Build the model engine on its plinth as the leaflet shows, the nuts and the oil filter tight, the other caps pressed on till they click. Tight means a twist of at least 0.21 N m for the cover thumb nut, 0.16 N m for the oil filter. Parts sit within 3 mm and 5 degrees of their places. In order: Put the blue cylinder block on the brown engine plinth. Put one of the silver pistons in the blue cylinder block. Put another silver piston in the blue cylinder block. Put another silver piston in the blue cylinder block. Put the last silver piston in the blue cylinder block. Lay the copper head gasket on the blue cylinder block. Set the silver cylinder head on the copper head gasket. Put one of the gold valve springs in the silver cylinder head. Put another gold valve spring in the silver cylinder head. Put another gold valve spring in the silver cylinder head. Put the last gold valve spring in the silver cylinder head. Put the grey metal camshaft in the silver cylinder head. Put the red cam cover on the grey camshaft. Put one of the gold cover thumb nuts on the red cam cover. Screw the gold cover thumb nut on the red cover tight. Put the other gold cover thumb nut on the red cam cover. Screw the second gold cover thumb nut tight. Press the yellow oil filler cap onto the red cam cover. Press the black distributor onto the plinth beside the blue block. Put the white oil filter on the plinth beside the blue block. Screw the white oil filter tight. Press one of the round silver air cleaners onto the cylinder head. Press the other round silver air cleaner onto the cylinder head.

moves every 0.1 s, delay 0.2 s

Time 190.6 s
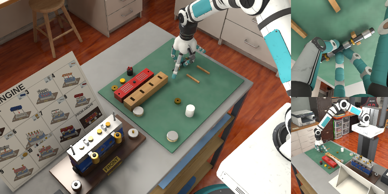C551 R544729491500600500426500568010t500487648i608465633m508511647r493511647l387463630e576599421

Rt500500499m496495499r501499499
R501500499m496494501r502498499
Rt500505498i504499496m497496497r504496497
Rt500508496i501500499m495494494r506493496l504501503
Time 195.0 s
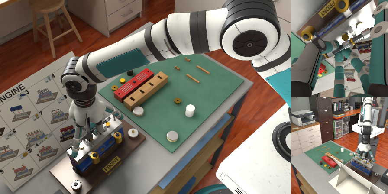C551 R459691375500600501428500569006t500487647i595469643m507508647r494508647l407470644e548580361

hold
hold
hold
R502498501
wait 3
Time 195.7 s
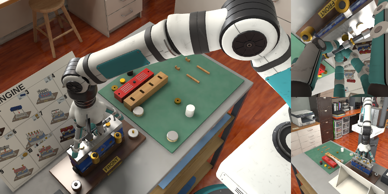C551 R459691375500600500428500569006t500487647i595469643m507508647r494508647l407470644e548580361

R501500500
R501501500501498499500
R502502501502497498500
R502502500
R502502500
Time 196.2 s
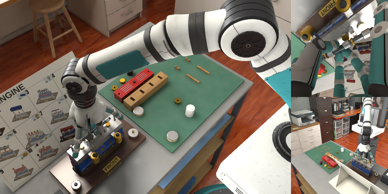C551 R459693376502600502426500567006t500487647i595469643m507508647r494508647l407470644e547581361

R502502500
R501503500
R501503500
R501503500
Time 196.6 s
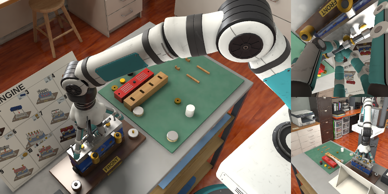C551 R459694376502600502426500567006t500487647i595469643m507508647r494508647l407470644e546581361

R502502500
R502501500
hold
hold
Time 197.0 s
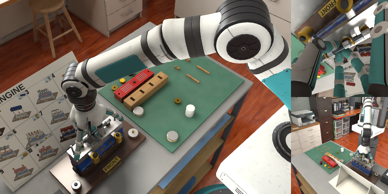C551 R459696376502600502426500567006t500487647i595469643m507508647r494508647l407470644e546582361

Rm496493496l501501500
hold
R502499499t500503498i502499499m498497498r502497498
Rt500501500i501500500m500501500r500500501l499499500
R501499500t500499500r500501500
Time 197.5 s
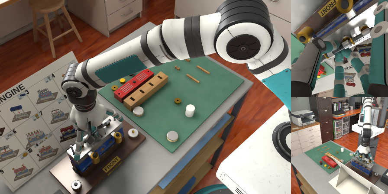C551 R459696376502600502426500567006t500486647i595469643m507508647r494508647l409471644e546582361

Rm500501500r500501500
Rt500499499m500501499r499501499
Ri502499499m501501499l499500499
Rt500496499i505498496m503504499r497504499l495499497
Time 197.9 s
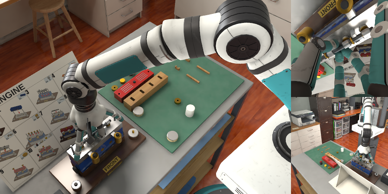C551 R459696376502600502426500567010t500484647i594470644m508510648r493509648l407470644e546582361

Ri510497493m503504500r497505500l489497493
Rt500498500i514496490m502503500r498504500l487496491
Rt500501500i512496490r499502500l488496491
R502493500i508497493l490497492
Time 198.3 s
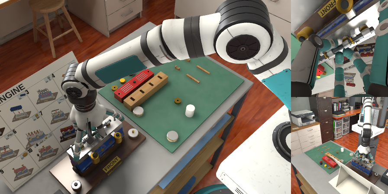C551 R459696376502600502426500567018t500481646i601467639m510513647r490513647l400468640e546582361

R502483500t500502500i505498495l493498494
R502476500
R501476499i502499498l498499498
R501482499
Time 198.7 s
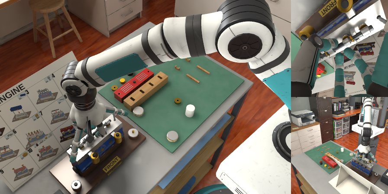C551 R459692376502600502426500567018t500483646i611464631m510513647r490514647l389464631e548580361

R501491500
hold
hold
hold
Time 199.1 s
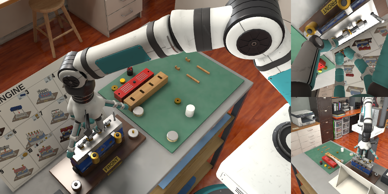C551 R459686375502600502426500567018t500483646i613463629m510513647r490514647l387463629e549579361

R505493507
R509488516
R516489531
R522493543
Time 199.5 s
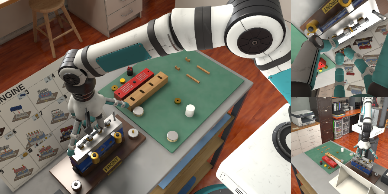C551 R461683379502600502426500567018t500483646i613463629m510513647r490514647l387463629e551577362

R525496552500501501500
R526499555
R527502556
R528504556500500500500
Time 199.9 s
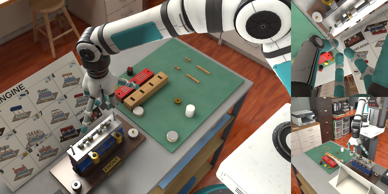C551 R472682403501600502426499568018t500483646i613463629m510513647r490514647l387463629e557574369

R527506556
R527508556
R527510556
R527512556
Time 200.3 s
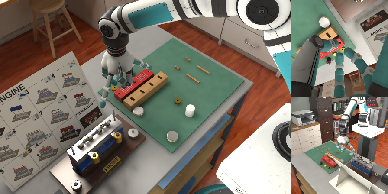C551 R483686427501600501426500568018t500483646i613463629m510513647r490514647l387463629e560575379

R526514555
R526517553
R525522552
R524527549
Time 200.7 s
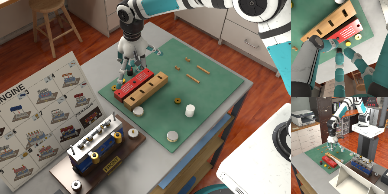C551 R494693451501600501426500568018t500483646i613463629m510513647r490514647l387463629e561580391

R521531541
R516533531
R510528518500501501500
R505520508499502501500
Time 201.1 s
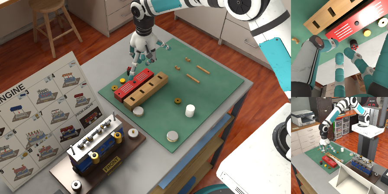C551 R501705467501600501426500568018t500483646i613463629m510514647r490514647l387463629e560589402

R502510502
hold
R501499499
hold
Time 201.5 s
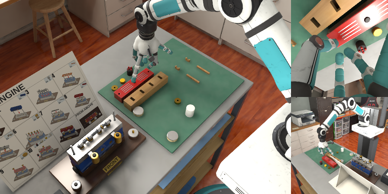C551 R502711469500600500428500569018t500483646i613463629m510514647r490514647l387463629e560593405

R501500500
R501507500
R501514499
R501517499500500501500
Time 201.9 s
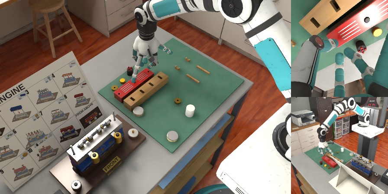C551 R502712469500600500428500569018t500483646i613463629m510514647r490514647l387463629e559593406

R501517499
R501514499
R501509500
R501506500
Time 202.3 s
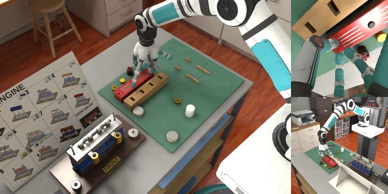C551 R501720468500600500428500569018t500483646i613463629m510514647r490514647l387463629e558597407

R502505500
R502504500500499500500
hold
R502503499500500500500t500499501
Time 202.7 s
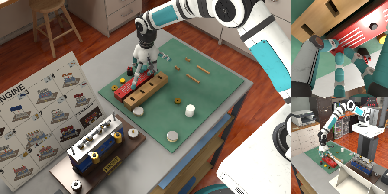C551 R501721469499600500427499569017t500484646i613463629m510513646r490513646l387463629e557598408

Rm499501501
hold
R502504500m499502501
R506504505
R510504511t500498501
R513504515r499501501
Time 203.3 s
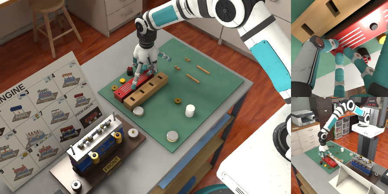C551 R502721469499600500427499569016t500484646i613463629m510513646r491513646l387463629e557598408

R514503516
R514503516m500503501
R514503516t500497502
R515503516t500499501m500504501
